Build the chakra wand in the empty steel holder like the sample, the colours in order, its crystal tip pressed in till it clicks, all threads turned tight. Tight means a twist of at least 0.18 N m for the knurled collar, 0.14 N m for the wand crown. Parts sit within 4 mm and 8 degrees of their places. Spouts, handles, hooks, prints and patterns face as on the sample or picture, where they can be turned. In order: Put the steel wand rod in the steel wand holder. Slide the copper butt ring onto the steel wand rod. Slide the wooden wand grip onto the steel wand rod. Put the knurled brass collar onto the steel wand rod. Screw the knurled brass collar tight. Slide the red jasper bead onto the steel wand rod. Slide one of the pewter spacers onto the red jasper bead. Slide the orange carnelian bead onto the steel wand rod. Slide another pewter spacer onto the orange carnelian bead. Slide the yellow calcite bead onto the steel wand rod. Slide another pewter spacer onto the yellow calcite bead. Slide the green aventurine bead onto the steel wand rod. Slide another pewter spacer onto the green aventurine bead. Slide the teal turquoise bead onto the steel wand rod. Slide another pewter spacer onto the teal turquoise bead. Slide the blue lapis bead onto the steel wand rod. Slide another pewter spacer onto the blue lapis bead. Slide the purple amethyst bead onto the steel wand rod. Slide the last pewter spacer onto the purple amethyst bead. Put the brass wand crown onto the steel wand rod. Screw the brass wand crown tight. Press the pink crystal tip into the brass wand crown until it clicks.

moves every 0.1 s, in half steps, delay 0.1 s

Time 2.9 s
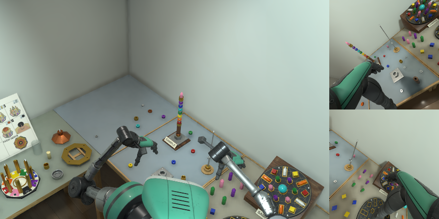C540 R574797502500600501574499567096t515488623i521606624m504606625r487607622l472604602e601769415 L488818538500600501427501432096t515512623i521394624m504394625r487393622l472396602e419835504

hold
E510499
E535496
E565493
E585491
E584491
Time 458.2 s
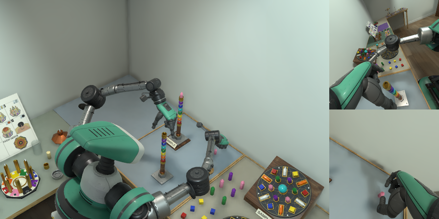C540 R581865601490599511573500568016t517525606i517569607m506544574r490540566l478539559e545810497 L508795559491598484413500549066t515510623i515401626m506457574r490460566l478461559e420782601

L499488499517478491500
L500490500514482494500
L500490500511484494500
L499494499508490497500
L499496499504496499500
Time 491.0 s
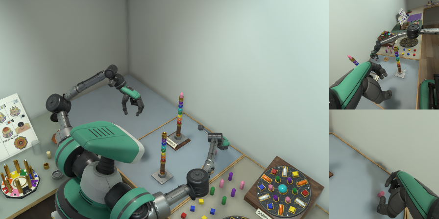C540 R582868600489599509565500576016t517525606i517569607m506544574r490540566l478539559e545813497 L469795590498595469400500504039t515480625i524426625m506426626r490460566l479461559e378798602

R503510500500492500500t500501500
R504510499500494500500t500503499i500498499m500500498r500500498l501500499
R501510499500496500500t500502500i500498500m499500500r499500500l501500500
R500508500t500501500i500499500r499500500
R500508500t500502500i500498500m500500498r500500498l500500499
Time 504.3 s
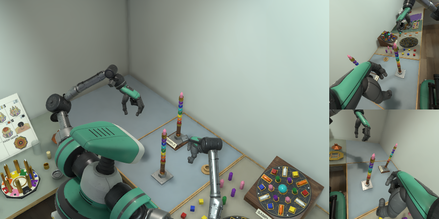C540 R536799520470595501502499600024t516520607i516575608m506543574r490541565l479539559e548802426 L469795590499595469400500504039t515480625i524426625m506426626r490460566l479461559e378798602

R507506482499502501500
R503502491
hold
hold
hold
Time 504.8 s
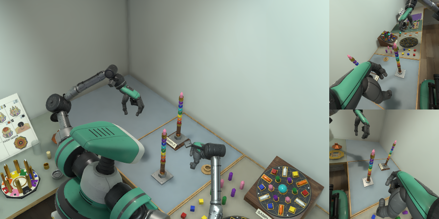C540 R537800516469595501503500600024t516520607i516575608m506543574r490541565l479539559e547803423 L469795590499595469400500504039t515480625i524426625m506426626r490460566l479461559e378798602

hold
hold
hold
hold
hold
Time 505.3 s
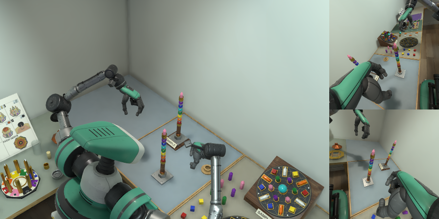C540 R537800516469595501503500600024t516520607i516575608m506543574r490541565l479539559e547803423 L469795590498595469400500504039t515480625i524426625m506426626r490460566l479461559e378798602

hold
hold
hold
hold
hold
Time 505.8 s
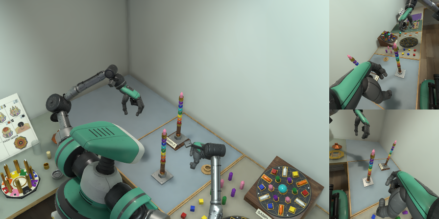C540 R537800516469595501503500600024t516520607i516575608m506543574r490541565l479539559e547803423 L469795590498595469400500504039t515480625i524426625m506426626r490460566l479461559e378798602

done
